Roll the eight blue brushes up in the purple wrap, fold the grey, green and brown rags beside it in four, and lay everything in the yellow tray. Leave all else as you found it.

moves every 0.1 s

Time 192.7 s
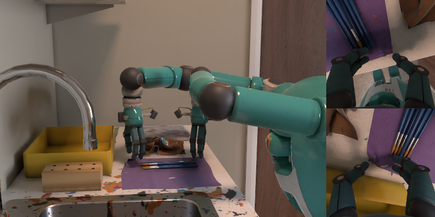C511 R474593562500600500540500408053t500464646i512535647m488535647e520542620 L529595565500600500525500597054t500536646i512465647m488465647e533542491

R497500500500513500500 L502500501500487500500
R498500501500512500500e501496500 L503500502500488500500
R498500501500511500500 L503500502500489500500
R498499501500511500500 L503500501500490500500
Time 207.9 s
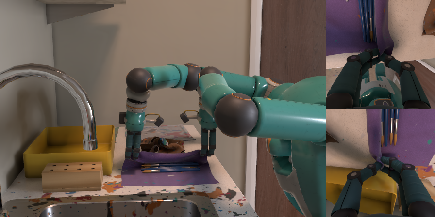C511 R474589544487597519507520402000t500494644i512508646m488506645e522538595 L532591549498598520493480598000t500505643i512493645m488493645e539545464

hold
hold
hold
hold
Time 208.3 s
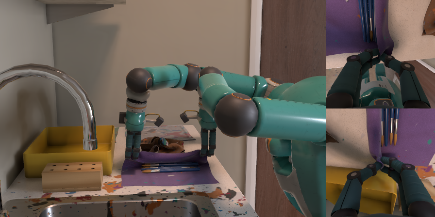C511 R474589544487597519507520402000t500494644i512508646m488506645e522538595 L532591549498598520493480598000t500505643i512493645m488493645e539545464

hold
hold
hold
R501501497502500500500 L500500497502500500500
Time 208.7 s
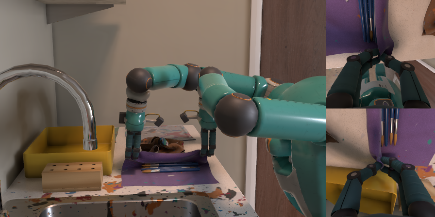C511 R474589544487597519507520402000t500494644i512508646m488506645e522538595 L532591549498598520493480598000t500505643i512493645m488493645e539545464

R501502495503500501500 L501501494504500501500
R501502492503500502500 L501502491506500501500
R500502491504500503500 L501502489507500501500
R500503490504499503500 L501502489507500501500
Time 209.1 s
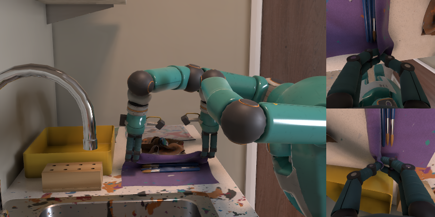C511 R475590541485596524507525403000t500494644i512508646m488506645e523539589 L532591546496596528493471596000t500505643i512493645m488493645e542547456

R501503491504499502500 L501502490506500500500
R501504493503500501500 L501503492505500500500
R500505494502500501500 L501504494505500500500
R500506495502499501500 L500505495504500500500
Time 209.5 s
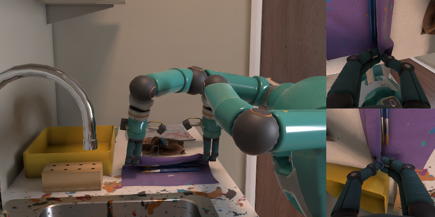C511 R475592537482594528507530405000t500494644i512508646m488506645e525540583 L533593542496593537493463593000t500505643i512493645m488493645e547551448

R501506495502499501500 L500506494504500501500
R501506495502500501500 L500506495504500501500
R501505495 L501506495503500500500
R500504497501500501500 L501505496503500500500
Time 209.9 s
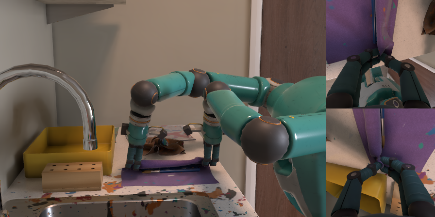C511 R475594535481593531507532406000t500494644i512508646m488506645e526542580 L533595540495591542494458591000t500505643i512493645m488493645e550554444

R500504498 L500504497
R500502498501500500500 L500502498501500500500
hold
R500500500
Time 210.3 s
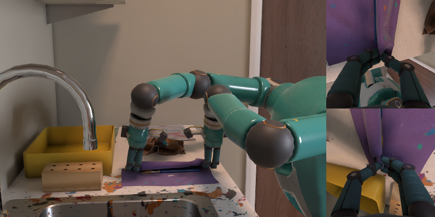C511 R475595534481593532507534406000t500494644i512508646m488506645e527543578 L533596539495590543494456590000t500505643i512493645m488493645e552555442

hold
hold
hold
hold
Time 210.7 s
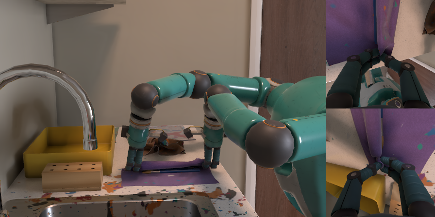C511 R475595535481593532507534406000t500494644i512508646m488506645e527543578 L533596539495590543494456590000t500505643i512493645m488493645e552555442

hold
hold
hold
hold
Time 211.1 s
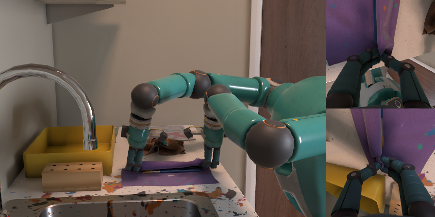C511 R475595535481593532507534406000t500494644i512508646m488506645e527543579 L533596539495590543494456590000t500505643i512493645m488493645e552555442

Rt500507497i500494498m500496498 Lt500494497i500505498m500505498
Rt500497499i500502499m500504500 Lt500504500i500497500m500497500
Rt500486501i500512501m500514501 Lt500515502i500487501m500488501
Rt500482502i500515501m500516502 Lt500518502i500484501m500485501
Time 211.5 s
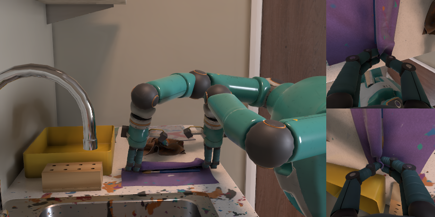C511 R475595535481593532507534406003t500490644i512511645m488510645e527543579 L533596539495590543494456590004t500510644i512490646m488489645e552555442

Lt500514502
Lm500493501
Rm500503500
hold
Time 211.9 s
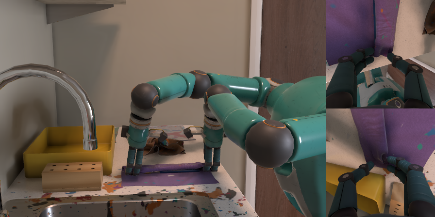C511 R475595535481593532507534406030t500476646i512523647m488523647e527543579 L533596539495590543494456590030t500524646i512477647m488477647e552555442

hold
R500499499
L500500499
L500499499
R500500499 L500499499
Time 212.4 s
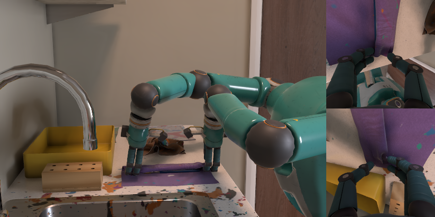C511 R475595534481593532507534406030t500476646i512523647m488523647e527543578 L533596539495590543494456590030t500524646i512477647m488477647e552555442

hold
R500499499 L500500499
R500499499 L500499499
R500498499t500495500i500505500m500505500 L500498499t500505500i500495500m500495500
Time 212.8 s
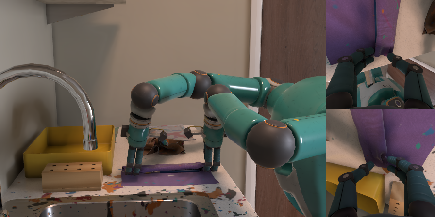C511 R475595534481593532507534406030t500476646i512523647m488523647e527543577 L533596539495590543494456590030t500524646i512477647m488477647e552555441

R500496499 L500496498
R500493499 L500493497
R501491499e503492497 L500491497e503492497
R501490499 L501490497
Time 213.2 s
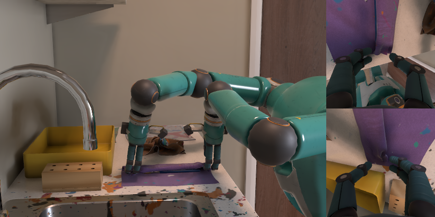C511 R475592533481593532507534406039t500471646i512528647m488528647e528541577 L533593537495590543494456590040t500529646i512472647m488472647e553553441

R500489499 L501489497
R499490499 L500489497
R500490498 L500490497
R500491498 L500492497
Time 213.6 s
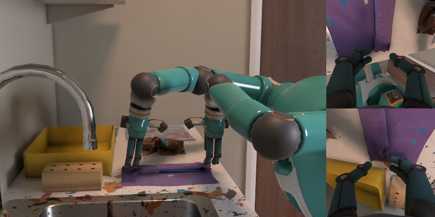C511 R475588533481593532507534406040t500471646i512528647m488528647e529539575 L533588536495590543494456590040t500529646i512472647m488472647e554550440

R500493499 L500493498
R500495500 L500495499
hold
hold
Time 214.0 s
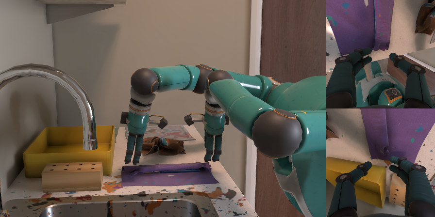C511 R476585533481593532507534406040t500471646i512528647m488528647e530538574 L533586536495590543494456590040t500529646i512472647m488472647e554549440

hold
R500501503499500500500t500492500i500508500m500508500 L500500504499500500500t500508500i500492500m500492500
R500501506498500499500t500484500i500516500m500516500 L500501508497500500500t500517500i500484500m500484500
R499501510498500498500t500479500i500521500m500521500 L500501512496500499500t500521500i500479500m500479500
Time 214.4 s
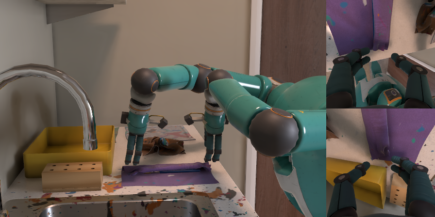C511 R476586534481593530507532406054t500464646i512535647m488535647e529537577 L533586537495591542494458591054t500536646i512465647m488465647e552549442

R499501511497501498500 L499501514495500499500
R500502512497501498500 L499502516494500499500
R500502514497501497500 L499502517494500499500
R500502515496501497500 L499502518494500500500
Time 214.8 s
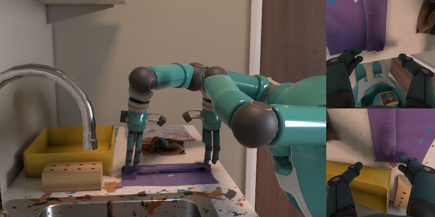C511 R475586539485595527507528404084t500449646i512550647m488550647e525537585 L533587544497594534493466594084t500551646i512450647m488450647e545547452

R500502515496501497500 L499502518494500500500
R500502514496500497500 L499502518493500499500
R500502513496500497500 L499502517493500499500
R500502513497501498500 L499503516494500499500
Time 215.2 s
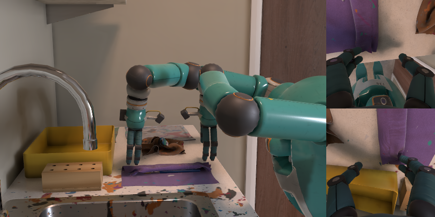C511 R475587545489597521507522403084t500449646i512550647m488550647e522537595 L532588551498597524493476597085t500551646i512450647m488450647e539544464

R499502512497501498500e497498515 L500503514495500500500
R499503509 L500503512496500500500
R500503507498500499500 L499502509497500500500
R500505504 L499504505
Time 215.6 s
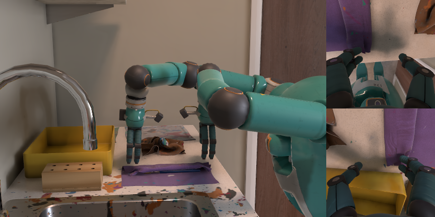C511 R475588549491598517507518402084t500449646i512550647m488550647e521537601 L532589556498598518493482598085t500551646i512450647m488450647e536543473

R500506502 L500506502
R500507500 L501508500
R500508500 L500508499e500502500
R500508500500500499500 L500508500e500501499
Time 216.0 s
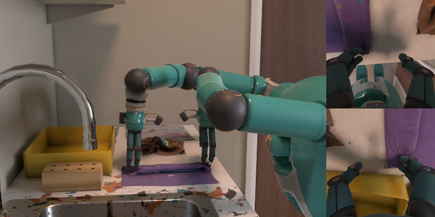C511 R475591550491598517507518402084t500449646i512550647m488550647e521539602 L532593557498598517493483598085t500551646i512450647m488450647e536544473

R500508500 L500508500
R500507499 L500507500
R500505499 L500505500
R500503500 L500503500
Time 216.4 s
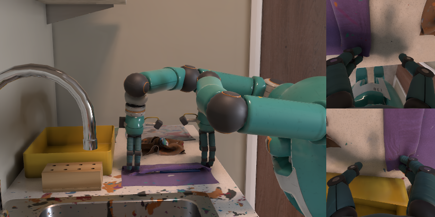C511 R475594550492598517507518402084t500449646i512550647m488550647e520540602 L532596557498598517493482598085t500551646i512450647m488450647e535545473

hold
hold
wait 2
R500501500
L500501500
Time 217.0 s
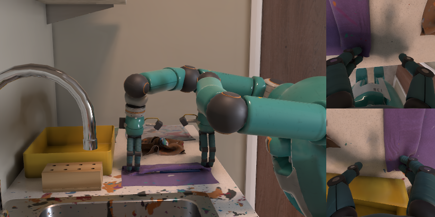C511 R475595550492598517507518402084t500449646i512550647m488550647e520541602 L532596557498598517493482598085t500551646i512450647m488450647e535545473

hold
L500501500
L500501500
R500501500
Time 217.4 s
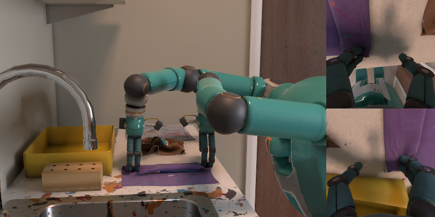C511 R475595550492598517507518402084t500449646i512550647m488550647e520541602 L532596557498598517493482598085t500551646i512450647m488450647e535545473

L500501500
hold
hold
hold
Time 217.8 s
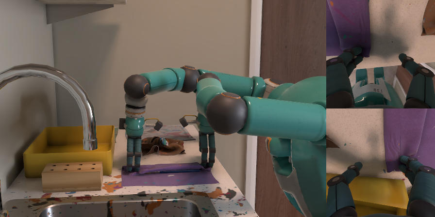C511 R475595550492598517507518402084t500449646i512550647m488550647e520541602 L532596557498598517493483598085t500551646i512450647m488450647e535546473

R500500499 L500500499
R501500497 L500500497
R501500495 L501501495
R501500493 L501501493
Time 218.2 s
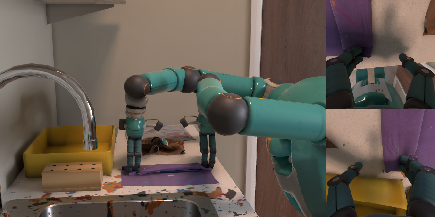C511 R475595548492598517507518402084t500449646i512550647m488550647e520541601 L532597555498598517493483598085t500551646i512450647m488450647e536546471

R501501492 L501501492
R501501491 L501501491500500499500
R500501492 L500501491
R500501492 L500501492
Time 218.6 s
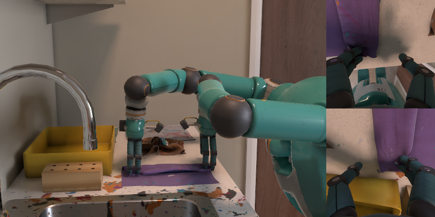C511 R476596545492598517507518402084t500449646i512550647m488550647e521542597 L533597551499598518493482598085t500551646i512450647m488450647e537546468

R501500493 L501501493
R501500494500500501500 L501501494
R500500496 L500501496
R500501498
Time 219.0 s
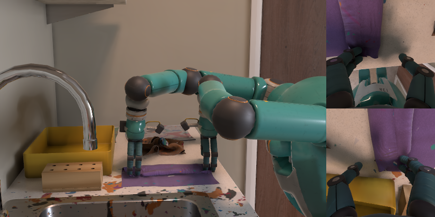C511 R476596542491598517507518402084t500449646i512550647m488550647e521542595 L533597549499598517493482598084t500551646i512450647m488450647e538547465

hold
Li500499500
hold
Ri500501500
R500500499 L500500499
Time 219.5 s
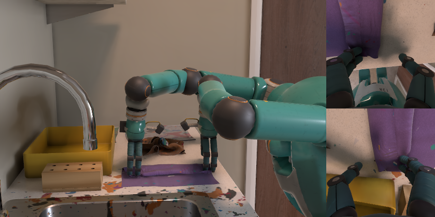C511 R476596542491598517507518402084t500449646i512550647m488550647e521542595 L533597549499598517493483598084t500551646i512450647m488450647e538547465

R500500497 L501500497
R500500494 L501501494i500498500
R501501493 L501501492
R501501492 L500501491
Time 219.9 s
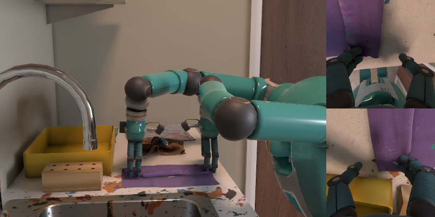C511 R476596540491598517507518402084t500449646i512550647m488550647e522542592 L533597547499598517493483598084t500551646i512450647m488450647e539547463

R501500491i500502500 L500501491
R501500490 L501501491
R501501490 L501501490
R501500490 L501500490
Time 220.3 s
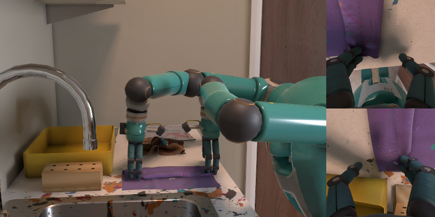C511 R477596536492598517507518402085t500449646i512550647m488550647e523543588 L534597543499599517493483598084t500551646i512450647m488450647e541547459

R500500491 L501501491i500497500
R500501492 L500501492
R501500494 L500500494500500500500
R501500496 L500500496
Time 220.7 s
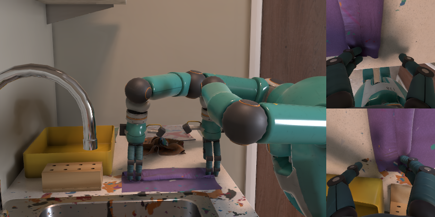C511 R477596533492598517507518402085t500449646i512550647m488550647e524543584 L534597540499599517493483598085t500551646i512449647m488450647e542547456

hold
hold
hold
R499496500t500505500i500496500m500496500 L500497500t500495500i500504500m500505500
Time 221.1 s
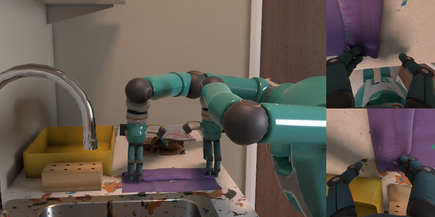C511 R477596533492598517507518402084t500449646i512551647m488550647e524543583 L534597539499599517493483598085t500551646i512449647m488450647e542547456

R499492501i500495500 L500493500i500505500
R500488501t500500499i500499500m500501500 L500488500i500505500
R500486502t500503500i500498500m500498500 L500487500t500500499i500501500m500501500
R500485503t500501500i500498500 L500487500t500495500i500504500m500504500
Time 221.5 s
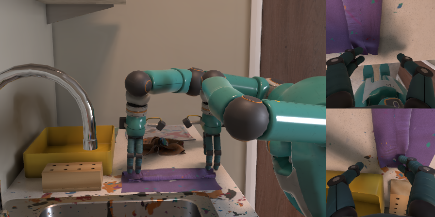C511 R477590533492598517507518402078t500453646i512547647m488548647e525541583 L534592539499598517493483598076t500547645i512453647m488454647e543545456

R500485504499500499500i500497500 L500489500t500498500i500505500
R500486510t500506500i500493500m500494500 L499492500499500500500t500497500
R500487518498500499500t500503500i500495500m500495500 L497495499i500503500m500503500
R501487524497499498500t500503500i500495500m500495500 L495497499498500500500t500493500i500506500m500506500
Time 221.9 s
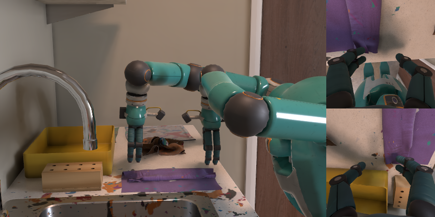C511 R477584539493599514507515401068t500456646i512541647m488542647e524538589 L533589539499599516493484598068t500543645i512458647m488458647e543543456

R502487529496499498500t500504500i500496500m500495500e493490538 L495497498t500499500i500501500m500501500
R502487532496500498500t500505500m500497500e495491541 L495497497498500500500t500501500i500499500m500499500
R502487534496500497500t500502500m500498500e497494541 L493497497497499500500
R503490535496499496500t500504500i500496500m500496500e498498541 L493499497497499500500m500498500
